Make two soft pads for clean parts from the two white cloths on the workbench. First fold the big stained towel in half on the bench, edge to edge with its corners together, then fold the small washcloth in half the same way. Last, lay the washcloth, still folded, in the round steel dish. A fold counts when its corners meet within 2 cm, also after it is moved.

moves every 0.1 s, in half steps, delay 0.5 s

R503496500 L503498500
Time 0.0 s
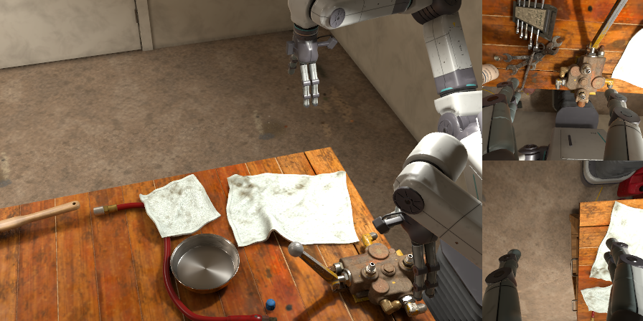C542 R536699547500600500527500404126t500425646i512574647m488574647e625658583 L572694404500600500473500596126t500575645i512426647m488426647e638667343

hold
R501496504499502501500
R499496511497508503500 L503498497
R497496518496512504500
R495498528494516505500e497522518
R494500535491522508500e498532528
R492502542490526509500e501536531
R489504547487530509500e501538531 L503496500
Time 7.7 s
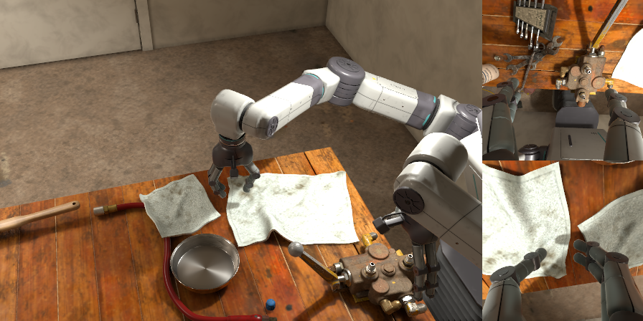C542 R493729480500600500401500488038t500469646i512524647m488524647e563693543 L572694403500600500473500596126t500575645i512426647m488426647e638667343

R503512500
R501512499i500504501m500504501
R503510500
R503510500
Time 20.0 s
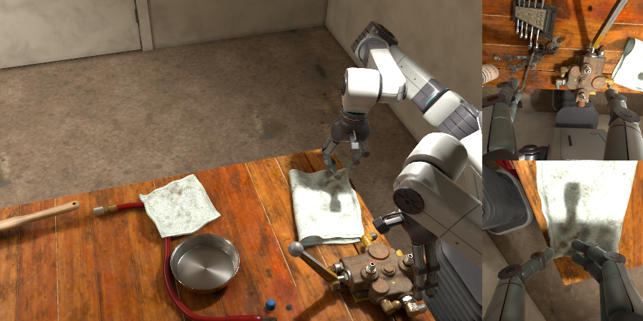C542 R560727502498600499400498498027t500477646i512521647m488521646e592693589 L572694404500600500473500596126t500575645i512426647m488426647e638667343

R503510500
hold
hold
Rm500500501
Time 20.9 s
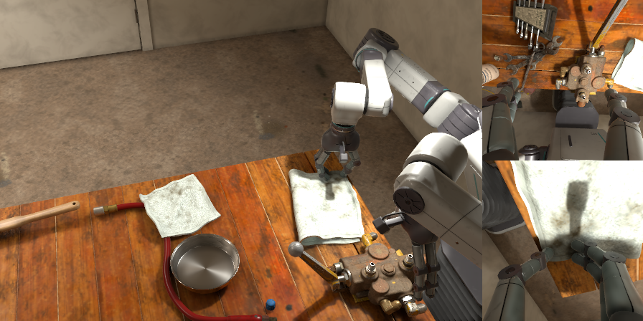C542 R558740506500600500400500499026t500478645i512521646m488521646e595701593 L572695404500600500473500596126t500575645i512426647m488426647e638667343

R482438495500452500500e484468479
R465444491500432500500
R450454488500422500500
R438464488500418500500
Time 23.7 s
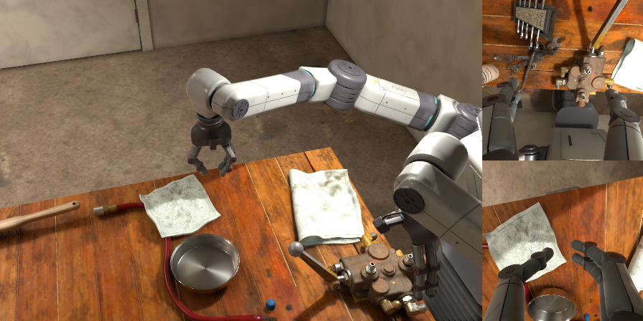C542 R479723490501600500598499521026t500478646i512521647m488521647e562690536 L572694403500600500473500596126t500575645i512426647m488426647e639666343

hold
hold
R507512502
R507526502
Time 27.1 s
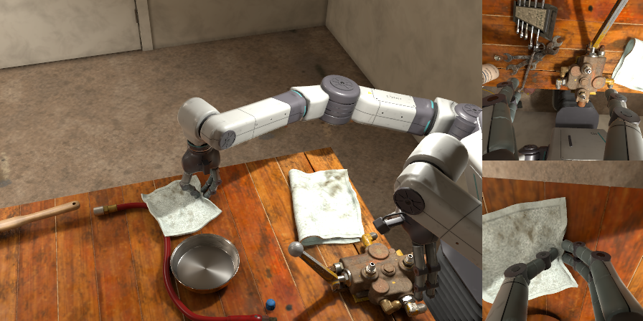C542 R473741489499600500592501538003t500485645i512505647m488505647e559700533 L572695403500600500473500596126t500575645i512426647m488426647e638667343

Ri500483490
hold
hold
R515498502
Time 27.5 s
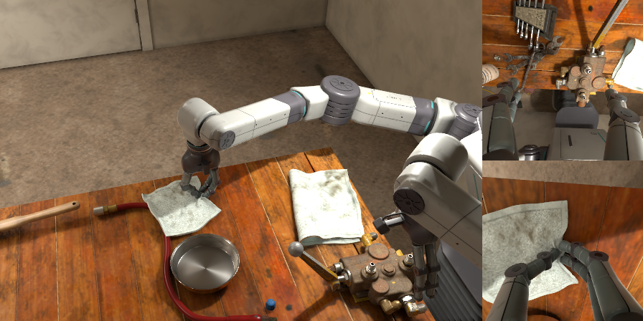C542 R473741489499600500592501538000t500488644i512502646m488502646e559700532 L572695403500600500473500596126t500575645i512426647m488426647e638667343

R527492506500502500500
R538486509500504500500
R546482510500506500500
R557482511500508500500
R567484513500508500500
R574490514499508499500e518500559
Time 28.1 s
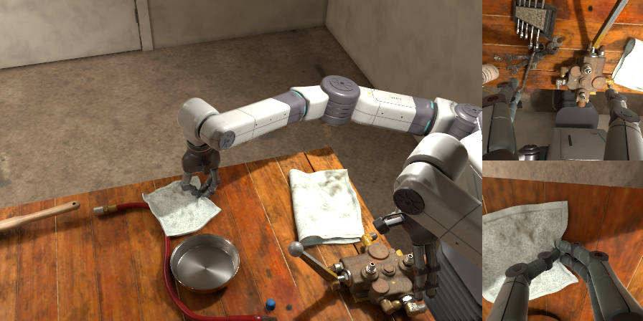C542 R474741489499600500592501538000t500488644i512502646m488502646e559700533 L572695403500600500473500596126t500575645i512426647m488426647e638667343

R577492515499508499500
R574494514500508497500
R570496513500508497500
R560496511500508500500
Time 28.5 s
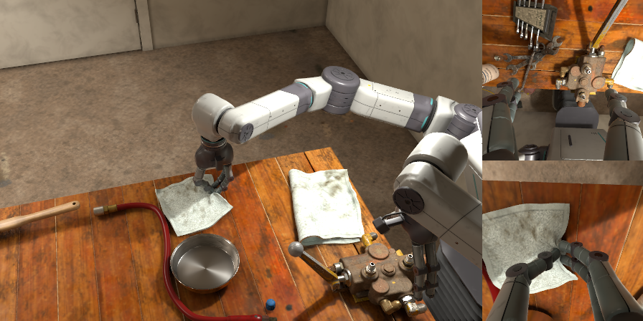C542 R483738491499600500594501534000t500488644i512502646m488502646e562700545 L572694403500600500473500596126t500575645i512426647m488426647e638667343

R552496510500506500500
R539496508
R529496506500502497500
R518496503e501496501
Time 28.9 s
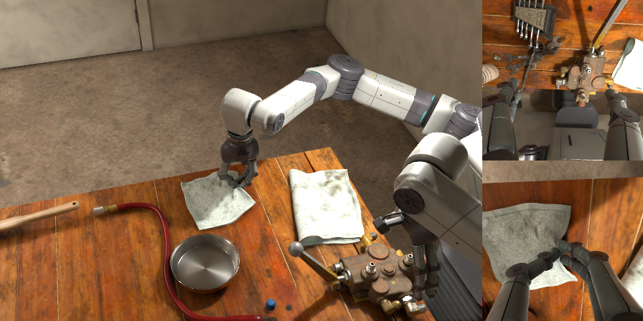C542 R498737494499600500596501529000t500489644i512502646m488502646e567701560 L572694404500600500473500596126t500575645i512426647m488426647e638667343

hold
hold
hold
hold
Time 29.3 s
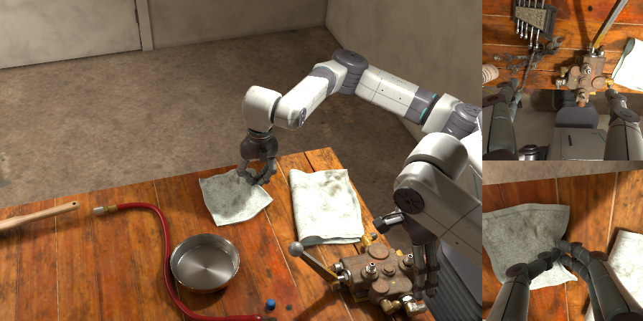C542 R509737496499600500597501525000t500489644i512502646m488502646e571702567 L572694404500600500473500596126t500575645i512426647m488426647e638667343

R495488497
R488478495
R481468490503502495500
R472466487504502489500
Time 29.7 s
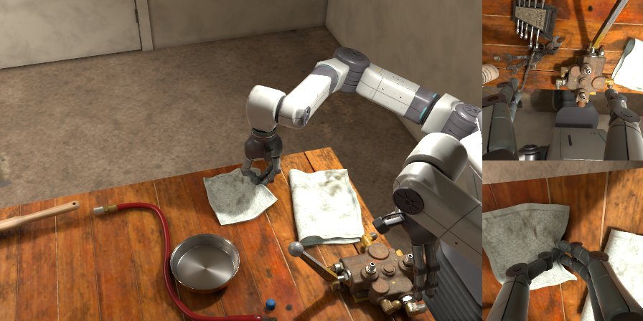C542 R511737496500600500597500524000t500489644i512502646m488502646e571701569 L572695403500600500473500596126t500575645i512426647m488426647e638667343

R460468482507500483500e471464419
R453474480508500482500e472450402
R453484480507500483500e475460399
R461500484505500485500e477484405
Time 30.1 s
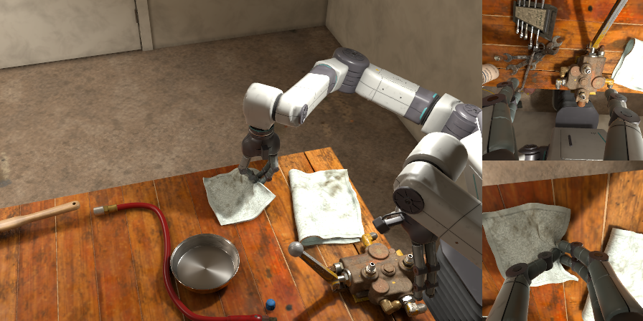C542 R509734496500600500597500524000t500489644i512502646m488502646e571700567 L572694404500600500473500596126t500575645i512426647m488426647e638667343

R468508488505500488500e480504417
R479510492503500492500e484510434
hold
R499498499
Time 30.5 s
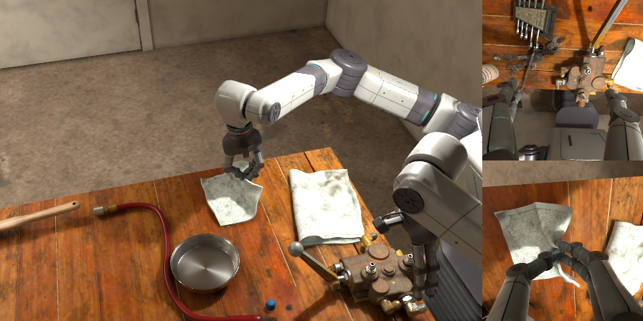C542 R500728492513599505596487523000t500489644i512502646m488502646e566693553 L572695403500600500473500596126t500575645i512426647m488426647e638667343

R503496500501500501500
R503498500
hold
hold
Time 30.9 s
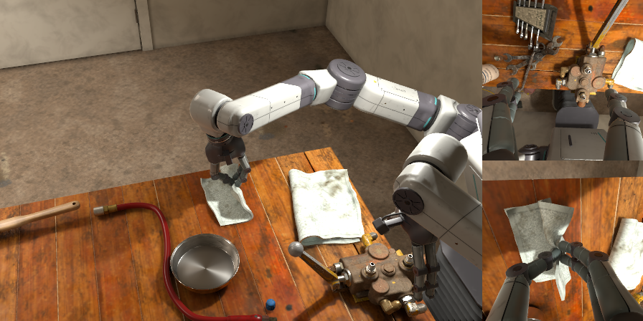C542 R494731489522597507595477523000t500489644i512502646m488502646e562692538 L572695403500600500473500596126t500575645i512426647m488426647e638667343

hold
R499500499499496501500
R492504497497490503500
R485508495497486503500
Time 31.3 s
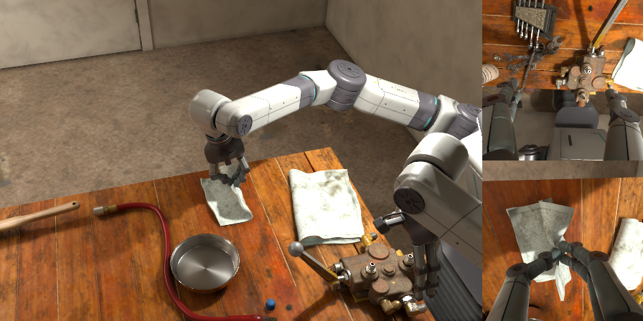C542 R493731489521597508595478522000t500489644i512502646m488502646e562691536 L572694403500600500473500596126t500575645i512426647m488426647e638667343

R479510494497484503500
R476510494496482504500
R476512491494480505500
R482514495496480504500
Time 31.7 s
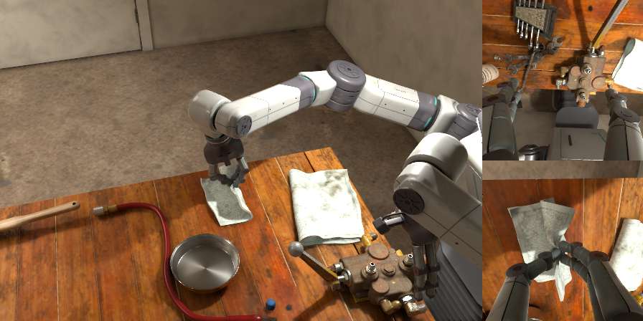C542 R493731489520598508595478524000t500489644i512502646m488502646e562692536 L572694403500600500473500596126t500575645i512426647m488426647e638667343

R488516495497484503500
R492512497497488503500
R496508498497492503500
R500504500
